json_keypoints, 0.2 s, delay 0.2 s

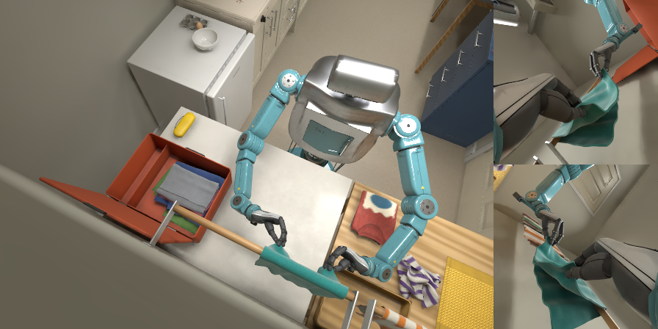R 683 -8 319, 78 58 24, -62 63 47, 0, tips 20 45 125, 21 58 126, 5 50 125. L 680 168 325, 80 -54 25, 59 66 -47, 0, tips 16 -39 125, 22 -51 126, 3 -50 125. Base. Camera 863 -54 1278, -37 -18 -91, -46 89 2
{"right": {"points": [590.4, -77.9, 290.0, 689.7, -14.3, 314.3, 677.3, -1.7, 323.7], "thumb": [19.8, 44.8, 125.3], "index": [20.6, 58.4, 126.1], "middle": [5.0, 49.5, 124.7]}, "left": {"points": [583.6, 232.9, 294.8, 686.0, 174.7, 320.2, 674.2, 161.6, 329.7], "thumb": [15.8, -39.5, 124.9], "index": [21.6, -50.5, 125.6], "middle": [3.3, -49.5, 124.9]}, "base": [0.0, 0.0, 0.000]}

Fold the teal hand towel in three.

{"right": {"points": [561.5, -80.4, 325.9, 665.1, -19.3, 331.8, 655.1, -6.8, 343.9], "thumb": [19.2, 78.4, 108.8], "index": [19.7, 36.7, 116.1], "middle": [5.0, 41.4, 120.2]}, "left": {"points": [554.6, 229.5, 329.8, 661.3, 174.0, 335.3, 652.0, 161.1, 347.6], "thumb": [19.2, -71.4, 109.4], "index": [18.7, -30.3, 115.6], "middle": [4.9, -39.8, 119.4]}, "base": [0.0, -0.2, 0.000]}
